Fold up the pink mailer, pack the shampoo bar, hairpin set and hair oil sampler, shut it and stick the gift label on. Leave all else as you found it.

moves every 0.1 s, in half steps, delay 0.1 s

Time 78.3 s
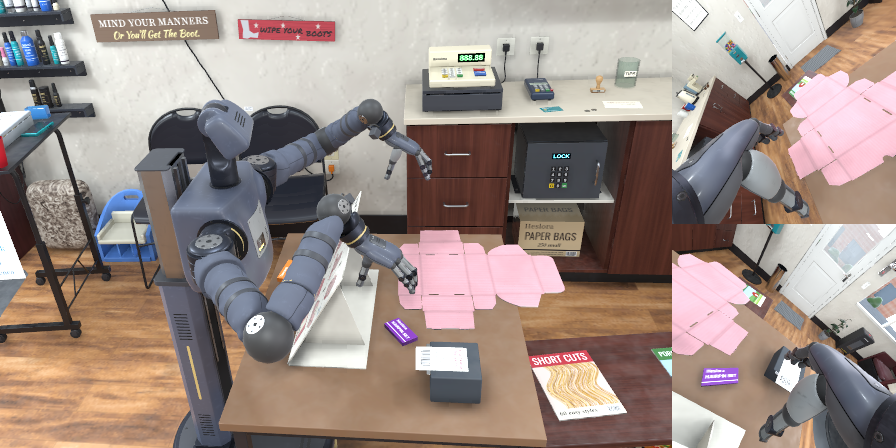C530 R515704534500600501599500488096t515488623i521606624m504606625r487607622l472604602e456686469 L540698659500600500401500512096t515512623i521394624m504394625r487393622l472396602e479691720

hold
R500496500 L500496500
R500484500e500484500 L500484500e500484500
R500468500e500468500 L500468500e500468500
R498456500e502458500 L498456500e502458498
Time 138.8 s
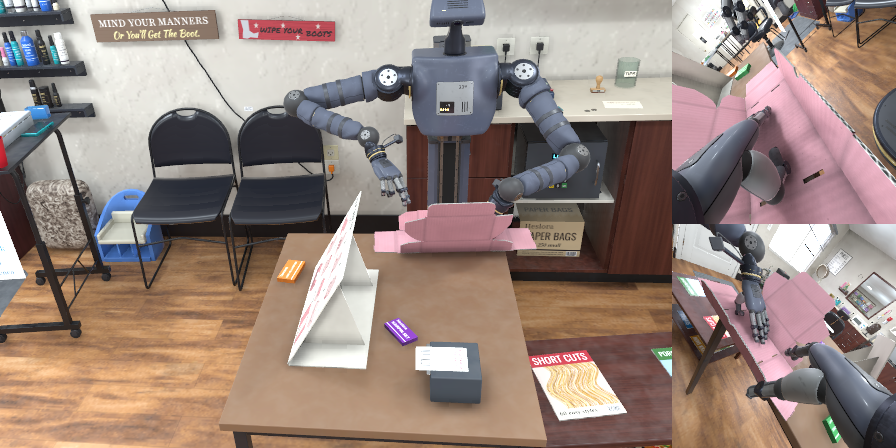C530 R533734693509598481543479412093t531500626i524608623m506609625r490540575l477539571e453673768 L591763662500600499600500498092t523454580i527353592m504343598r483354596l460377585e679712705

Rt490493497r500500494l501500494
Rt493497499l501500496
R501500494500498502500t495505501i500491502m500495500 Li500501502m500505506r499501502
R508498481502488504500t499508502 L506516501m500506507r499502502
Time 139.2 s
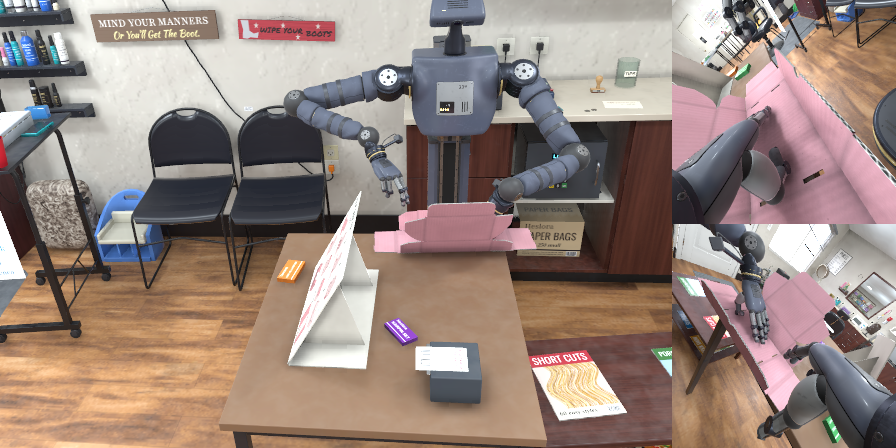C530 R533734693509598481543479412096t515488623i523606624m506607625r490540567l479539560e453674768 L591763662500600499600500498091t523454580i527353592m504343598r483354596l460377585e679712705

R515496466504478504500t500508501m500495500 L506512499m501507509r498503503
R518494460505474506500m500495500 L507512489503504494500i500502502m502510511r499503503
R518494460505474506500m500495500e509512451 L508512479501506494500i500502502m502511512r499504504
R518494462505476506500t500503501i500498500m500498500r500500499e511508449 L507512473501506492500i500502502m501508510
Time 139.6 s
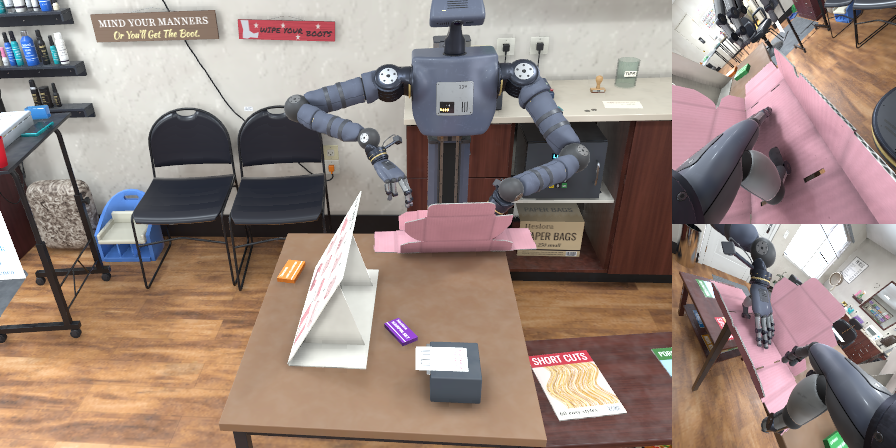C530 R536732687508599486558484420086t515497624i523597626m506599625r490540567l479539560e455677759 L591762661500600499600500496090t523454580i527355595m506343598r482355598l460377585e678712703

R518494462505476506500t500512501i500494500m500495500r500500497l500501498 L510508475501504492500
R520494462507474505500t500499500i500500499m500499500r500501500l500501500 L508494483m495505506r500499499
R520492460507474505500r500500501 L509472491m491501500r499498499
R518494462505474506500t500493499r500500501l500500501 L514438501501494494500m489496493
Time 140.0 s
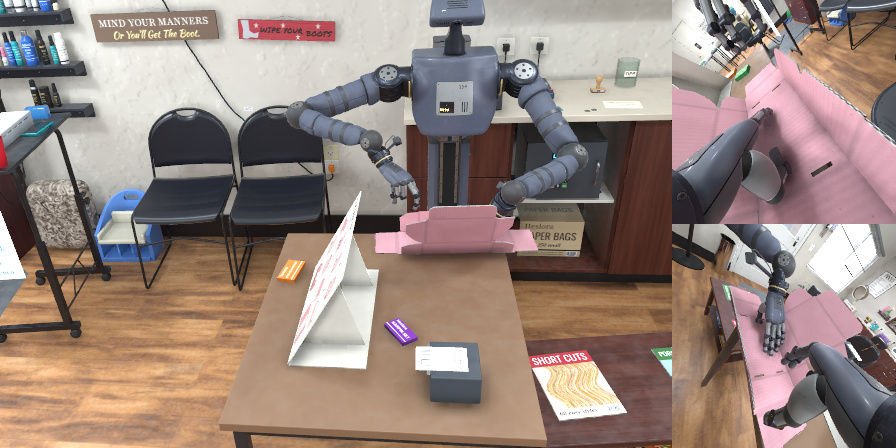C530 R540731679506599491573489432078t515502625i523594625m506596625r490540565l479539559e458679747 L592761657501600499600499493088t523455580i527356596m506347603r482356598l460377585e677710701

R519494466505474506500 L523414508500486498500m494495493e537464492
R521492466505476506500 L540426516498476502500m502495493r500501500
R523492466505476506500 L554450521498468504500m506497497r501500500
R531496463505474506500 L560464522501466506500m506498498r501500500
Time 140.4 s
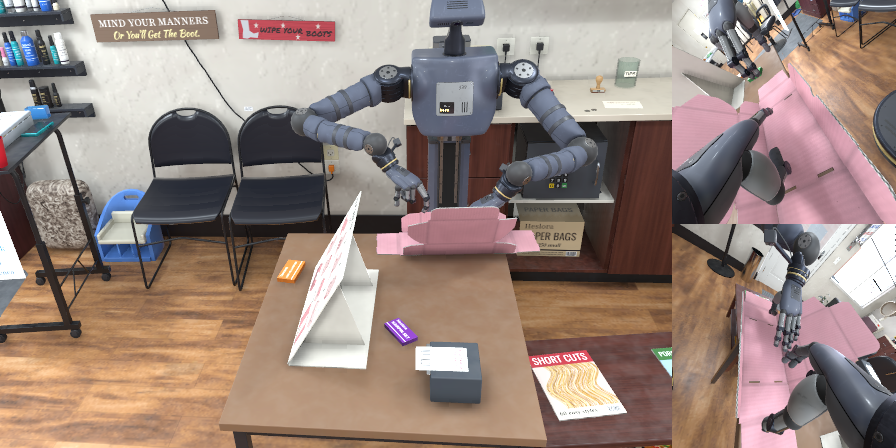C530 R545729671504600496585495447084t515497624i523596625m506597625r490540566l478539560e464681735 L599746659501600499600499506089t523455580i527356596m500345600r482355598l460377585e689704704

R540498462505476506500 L561468524501466506500m503499499
R553504469502480504500 L559468524499466506500m501502502
R564512476502484504500 L559466524499466506500
R569522483e549512447 L559468524499466506500m500502502
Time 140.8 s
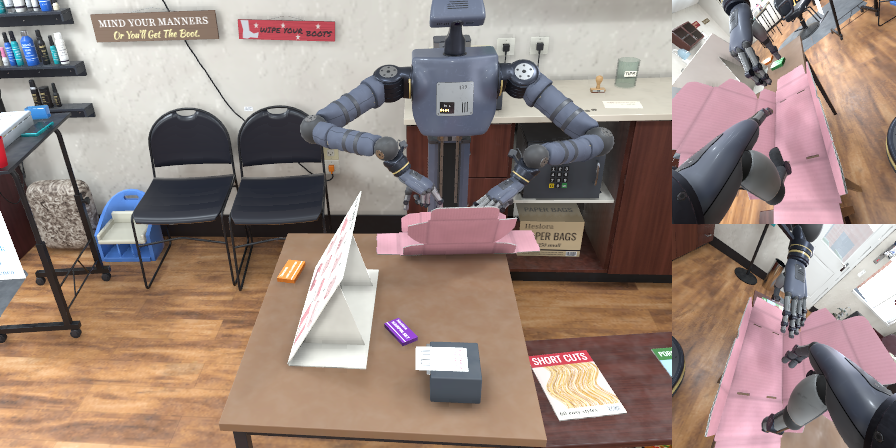C530 R555730664501600500593499463084t515497624i523596625m506597625r490540566l478539560e474684721 L612738664497600497595504532089t523455580i527356596m504345600r483355597l460377585e704700716

R565532490e540514462 L556470523499466506500m500502502
R550550495e532522477 L548474519501472506500
R532562499 L534480515500480504500
R514558499 L517490506500488502500
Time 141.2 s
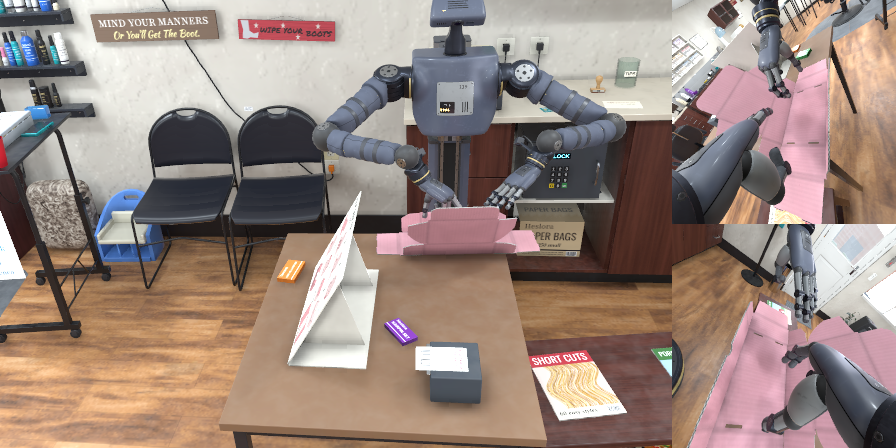C530 R567739661499600501593501464084t515497624i523596625m506597625r490540566l478539560e482688715 L623732669493600495584509553088t523455580i527356596m504347602r483355597l460377585e715693726

R504546500
R500526500
hold
hold
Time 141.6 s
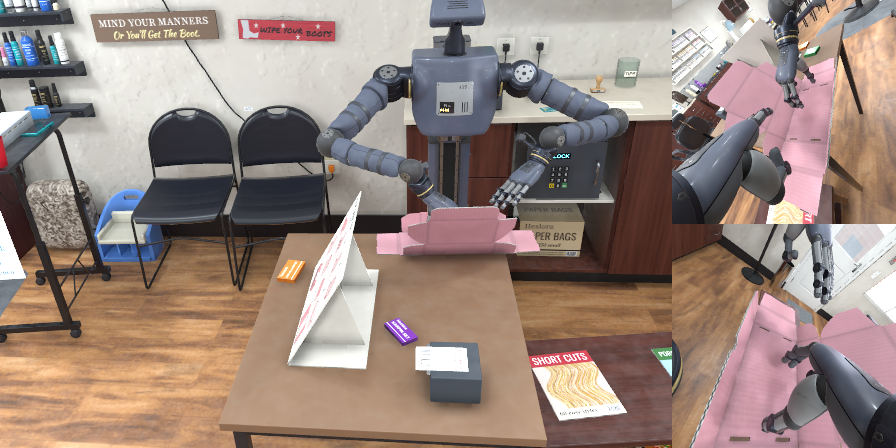C530 R568747661500600500593500464084t515497624i523596625m506597625r490540566l478539560e483691716 L624731669492600495582509556088t523455580i527356596m504347602r483355597l460377585e715693727

hold
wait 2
R500498500
R500496502
hold
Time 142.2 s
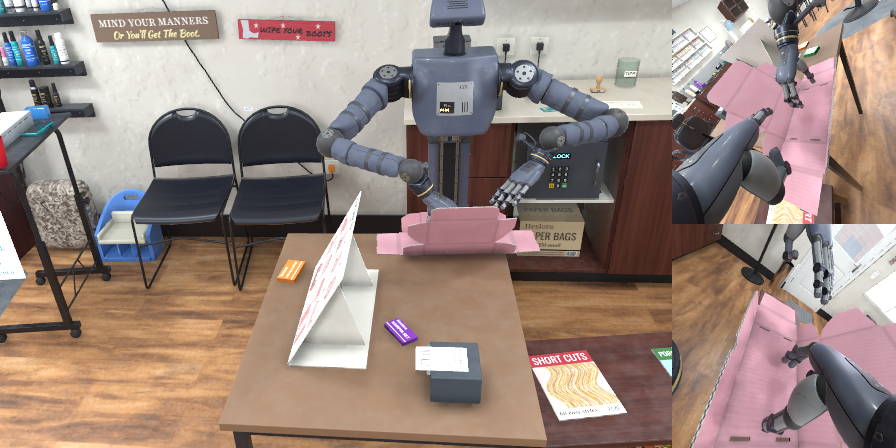C530 R568746661500600500593500464084t515497624i523596625m506597625r490540566l478539560e482691716 L624731669493600495582509556088t523455580i527356596m504347602r483355597l460377585e715693727

hold
Lt499501500i499502503m500504504r500505504l500504504
Lt498501500i492529523m499555524r502555523l506547519
Li489561532m501598503r506595501l515579499
Li493589521m502596465r507591457l516572466
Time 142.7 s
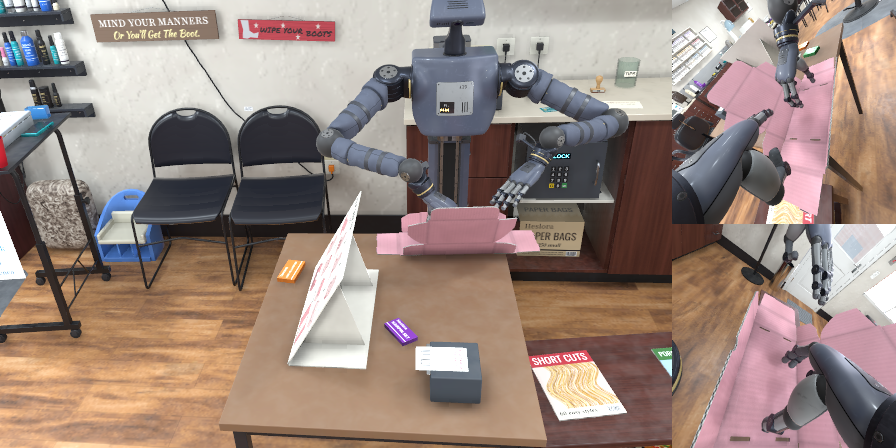C530 R568746662500600500593500464084t515497624i523596625m506597625r490540566l478539560e482691716 L624731669493600495582509556065t522455580i522372612m503379622r484387617l462405602e715693727

Li498567506l519534458
Li501534497
Ll500501494
Li500503499m501500495l500500498
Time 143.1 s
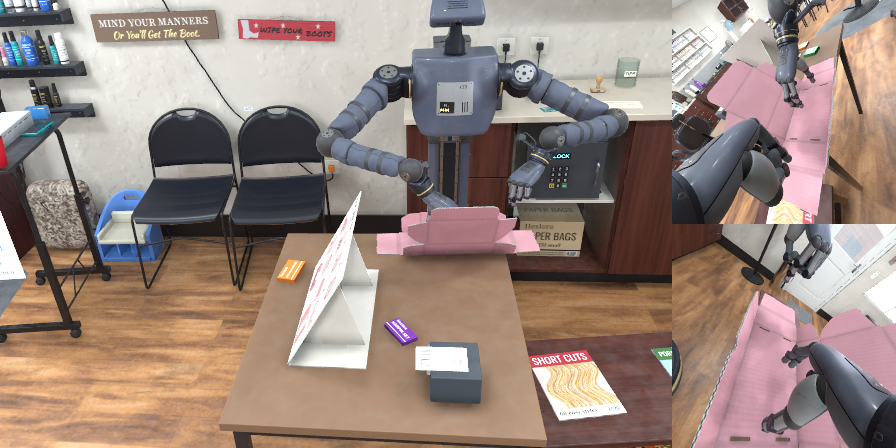C530 R568746662500600500593500464084t515497624i523596625m506597625r490540566l478539560e482691716 L624731669493600495582509556000t521456580i517451625m506456579r490460567l477461562e715693727

Li499500500
Li500499500l500500499
R502514504500496500500 L505512510496492502500i500499500
R507536507500492500500 L510532521492478505500
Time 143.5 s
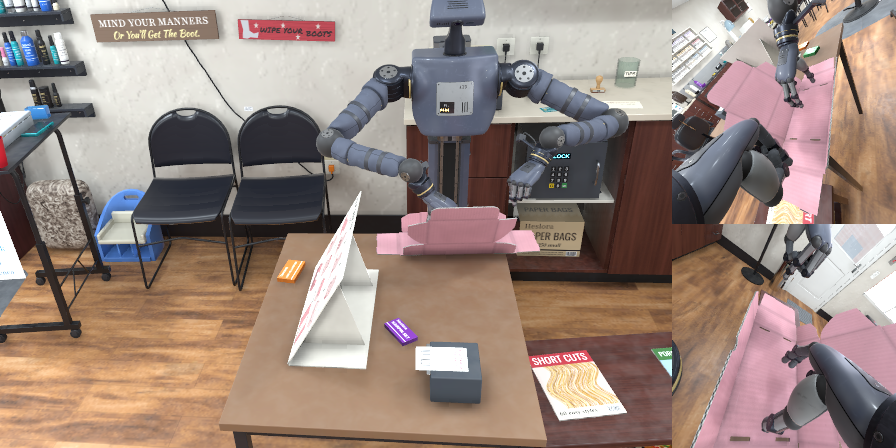C530 R568746662500600500594500465084t515497624i523596625m506597625r490540566l478539560e483692716 L624731669492600495582509557000t521456580i517453624m506456575r490460566l478461560e716693728

R507544509500492500500 L513542531491470509500
R503538506 L513544535491468509500i500498501
R500532502 L511546535491466509500
R500528500 L511544533489466509500
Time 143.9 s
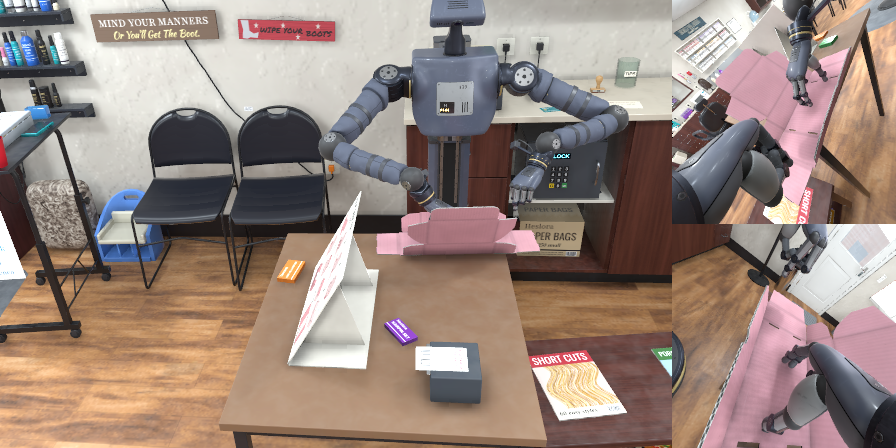C530 R570755663500600500595500469084t515497624i523596625m506596625r490540566l478539560e484696716 L627740676489598486566518573000t521456580i518454624m506456575r490460566l478461560e720695740

R496526500 L505542534489468509500
Rm500503501 L494540537489468509500
L481534530490466505500
R494526503t500502500m499504501 L468522521492466503500
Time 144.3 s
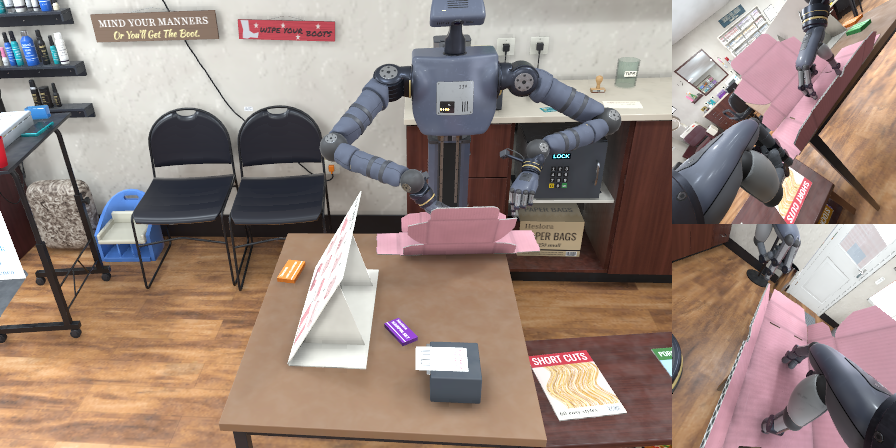C530 R570755663501600499595499469085t515495624i523596625m507594624r490540566l478539560e485696716 L627749684487596475545528585000t521456580i518452625m506456575r490460566l478461560e716707753

Rm499505502 L461512508496466500500e426598527
L455504496498464500500e409598511
Rt500503501m499506502 L462500478500464500500e401588498
L474500456502464498500e406570485
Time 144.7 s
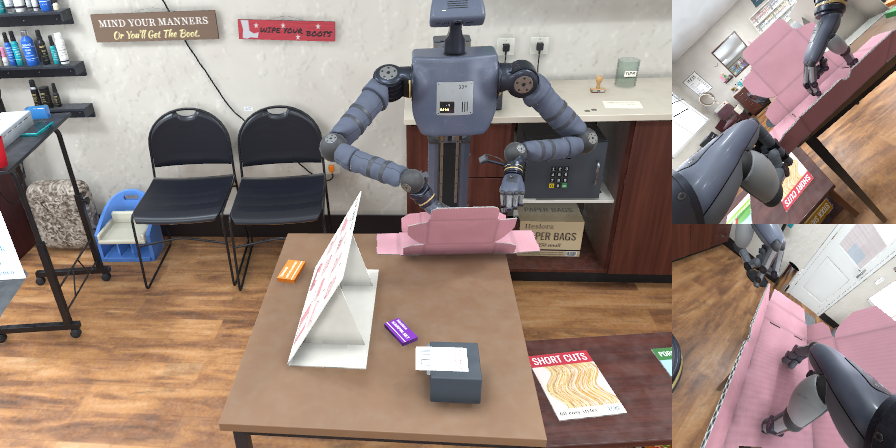C530 R570755663501600499595499469085t515495624i523596625m507594625r490540566l478539560e485696716 L619751685493595469520532593000t521456580i518452625m506456575r490460566l478461560e697727757

Rm499507502 L485496445500474498500e427544471
R496526500t500503501 L489488447500488500500e458522462
L485488449i499499500
Rm499508501 L475488450
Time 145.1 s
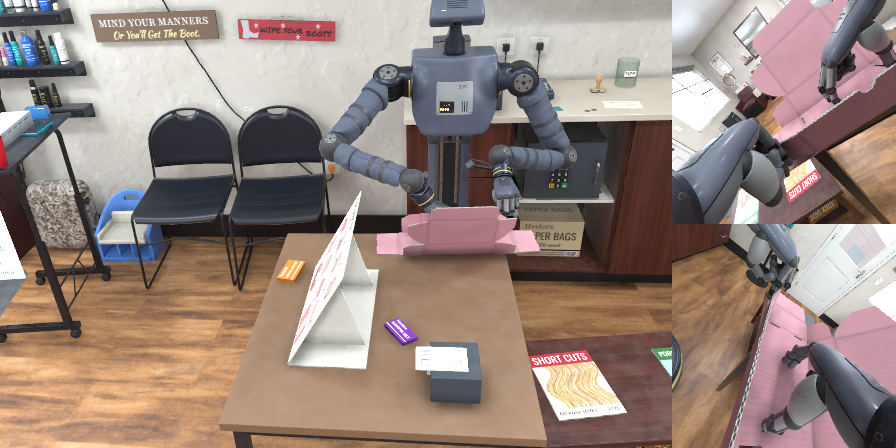C530 R570755663501600499595499469084t515496625i523596625m506595625r490540566l478539560e485696717 L615749675498595469505531595000t521456580i518453624m506456575r490460566l478461560e685734749

L465492453
Rm499509501 L454496460
Rt501503500m499509501 L443504473i499497501
Rm499510501 L437512488
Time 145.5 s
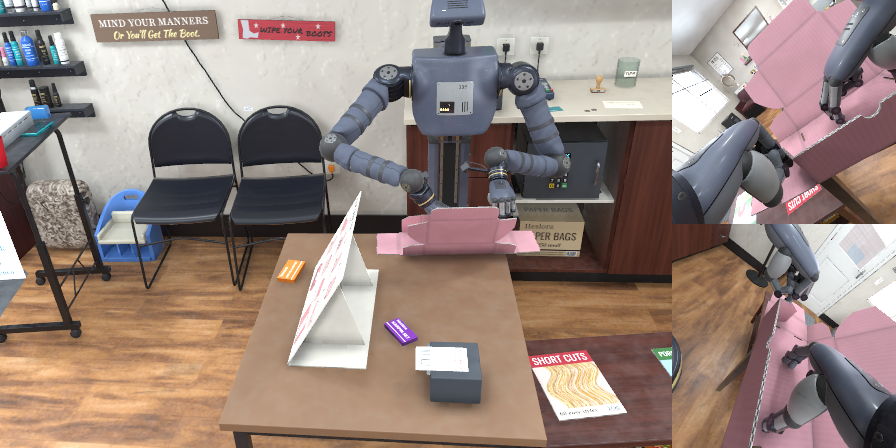C530 R570755663501600499595499469084t515496625i523596625m506595625r490540566l478539560e484696717 L607748667498595469505531595000t521456580i518455624m506456575r490460566l478461560e675737742

L436516508i499497501
Rm501512501 L438520524i499496501e456512504
Rt502505501m501513501 L467518513t503499500i499496501
Rm502514501 L509508485t504500500
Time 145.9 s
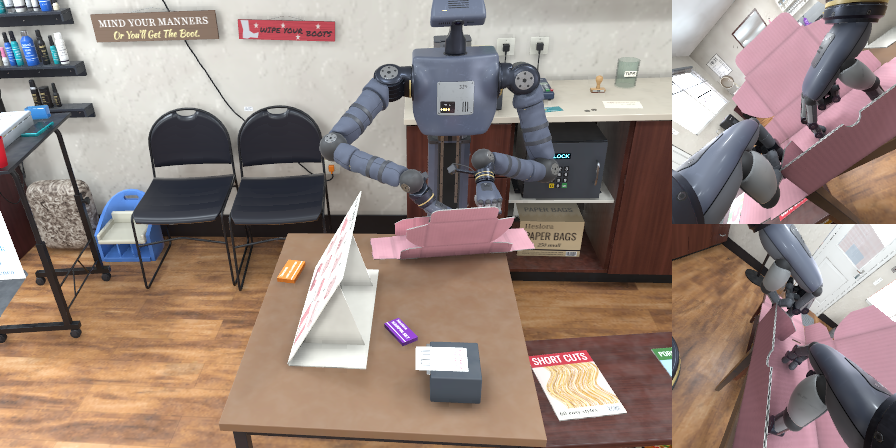C530 R570755662501600498595498468085t513495624i523596625m505594625r490540566l478539560e484696717 L597749669497595469506531595000t518456580i517453624m506456575r490460566l478461560e668739742

L552500477t504499500i499496501
Rt504505501m502511500 L586490492
L586488479t500499500i499497501
Rm501507500 L564492439t499500500i500498501e550472473
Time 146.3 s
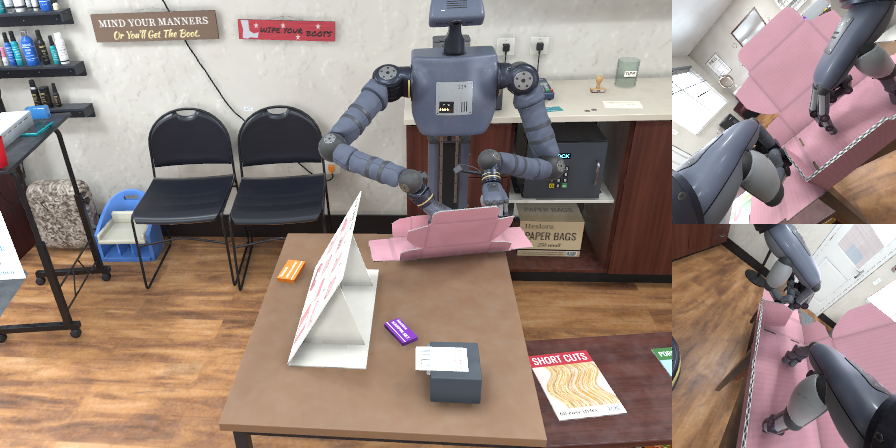C530 R569755662501600498595498468087t514496624i523596625m506601626r490540566l478539560e484696717 L610748666498595469506531595000t522456580i517453624m506456575r490460566l478461560e680735743

Rt504505501m501505500 L549494407i500499500
Rm501503500 L544494399i500501500
Rm500502500 L536504400
Rt504506501m500501501 L527518403
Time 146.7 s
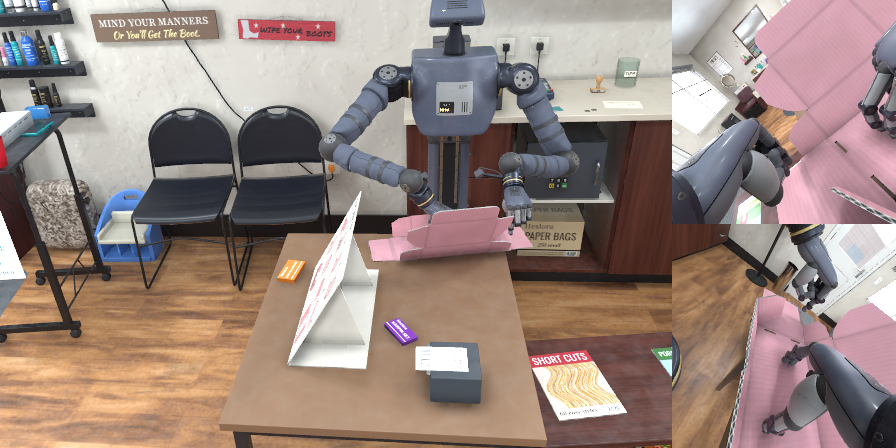C530 R570755662501600499595499468088t514496624i523596625m507602625r490540566l478539560e485696716 L621746647498595469506531595000t521456580i517452625m506456575r490460566l478461560e684730733

Rm500500501 L496526418
Rt505507501m500499501 L458526440
Rm500498501 L452512481
Rm500498502 L474490527e494504503
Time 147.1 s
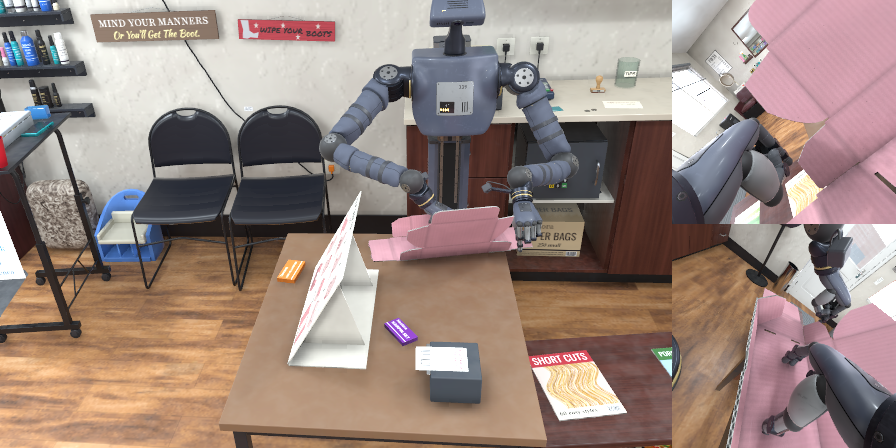C530 R570755662501600498595499469089t514495624i523596625m507602625r490540566l478539560e485696716 L617751632498595469506531595000t521456580i517452625m506456575r490460566l478461560e676730725

Rt505508502m500497502 L487478555
Rt505509502m500496502 L484480566
Rm500495502 L466488564498500498500
Rt505509502 L443496558494500499500i500501500
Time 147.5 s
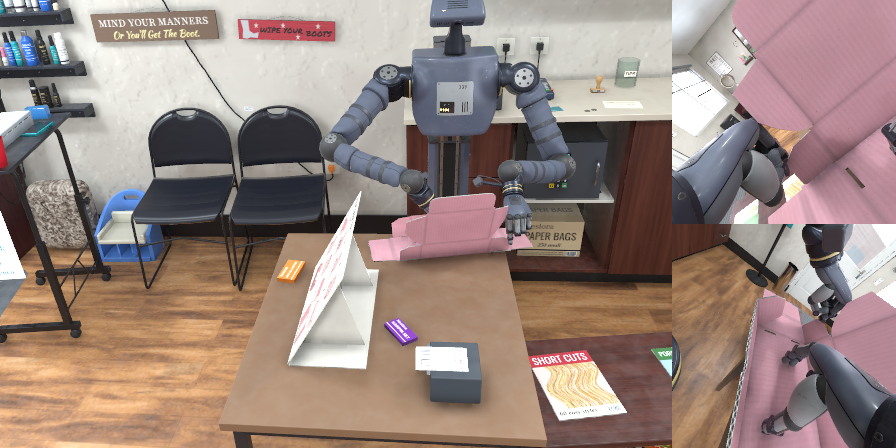C530 R570755662501600498595499469088t515495624i523596625m506600625r490540566l478539560e485696716 L614747644498595468505532595000t521456580i517451625m506456575r490460566l478461560e677732730

Rt505510502m500495502 L430506543492502501500
Rt505510501m500494501 L428514523492502501500
L436520502494500499500e451512497
Rt501506501i500498501m501497501 L446520487494500499500
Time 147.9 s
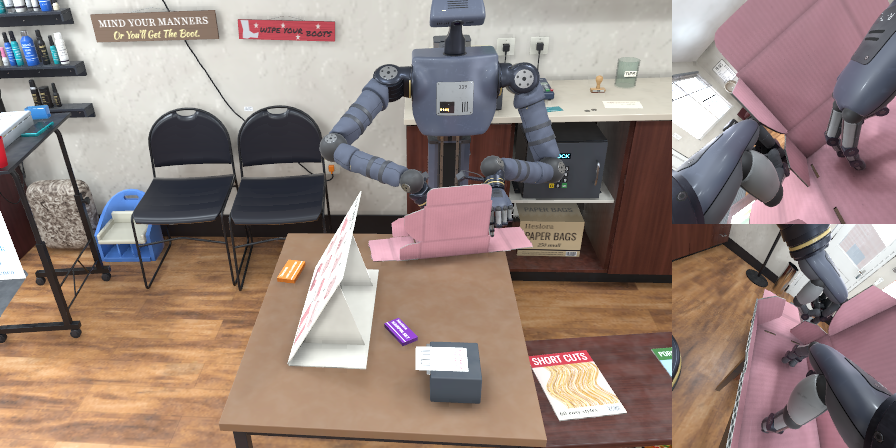C530 R570755662501600498595499469087t515497625i523596625m506600625r490540566l478539560e485696716 L600747651497593463505538593000t521456580i517453624m506456575r490460566l478461560e667737733

Rt500511501i500495501m500494500r500500497l501500498 L458518478494500499500
L465518475
Rt500509501i500498500r500500497l501500497 L499506492502500500500
Rt500507501i500499500m501496501r500500497 L542486520506500499500i500498501
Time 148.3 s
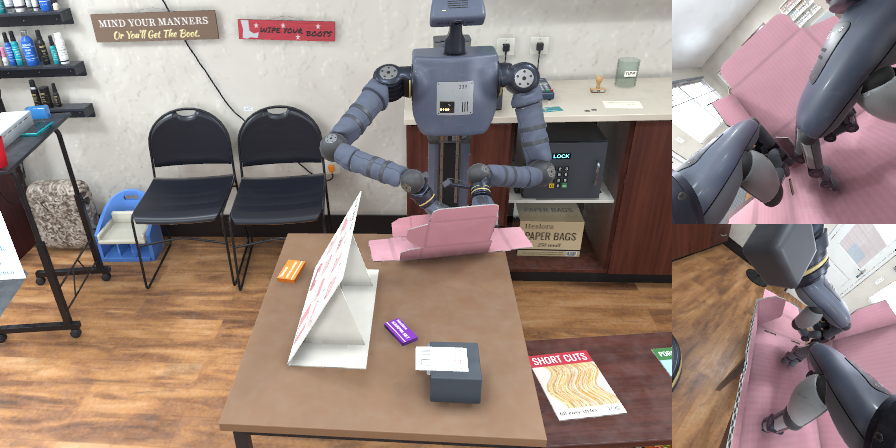C530 R570755662500600499595499468085t515497624i523595625m506599625r490540564l479539558e485696716 L592750648498591460505540591000t521456580i517454624m507456575r490460566l478461560e662737731

Rt500505501r500500497l500500498 L578478518510500499500
Rt500504501i500500501m501497501r500501498l500500498 L596482491512500499500e578476496
Rt500503501m501498501l500501499 L585486484512510499500
Rt501502500i501501500r500501500 L560486500512522497500
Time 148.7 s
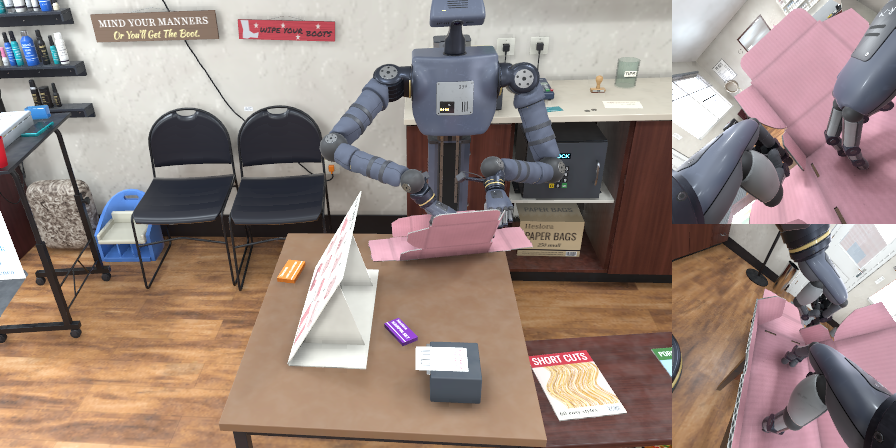C530 R570755662501600499595499468085t515497625i523594626m506599625r490540561l479540555e485696716 L609746649498594466506534594000t521456580i517452625m507456575r490460566l478461560e678733732

R494526505502500502500t500505501i501500500m501497501r500500501l500500501 L544486516510528497500
Rt500509501i500498500m500495501 L540484520510532497500
Rt500512501i500496500m500494500r500501498l500500498 L540484518510532497500
Rt501511501i500497500r500500497 L540486516510532497500
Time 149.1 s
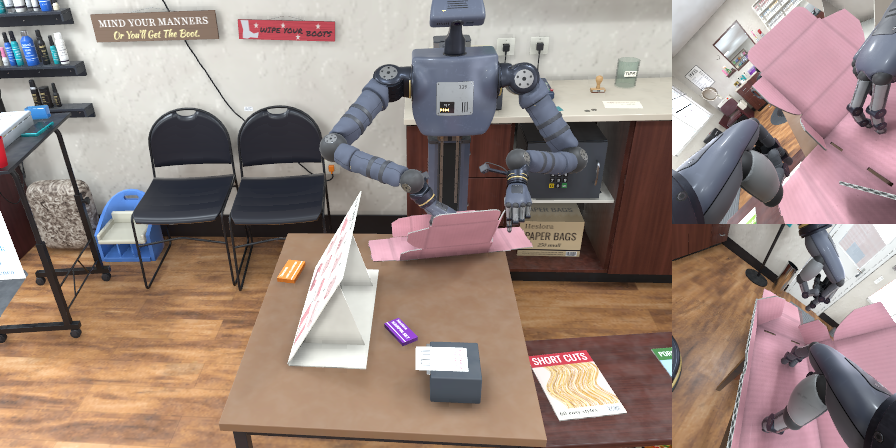C530 R570755662501600499595499468084t515497625i523594626m506599625r490540561l478540556e485696716 L619743654493596474528527592000t521456580i517452625m507456575r490460566l478461560e696722733

Rt501510501r500500497l501501498 L536488517508528499500
Rt501508501i500498500m500497501r500501498l501501498 L527488513506522499500
Rt501506501i500499500m500498501l500501499 L517494506506514499500
Rt501504501i500500501m500499501r499501500 L506498499
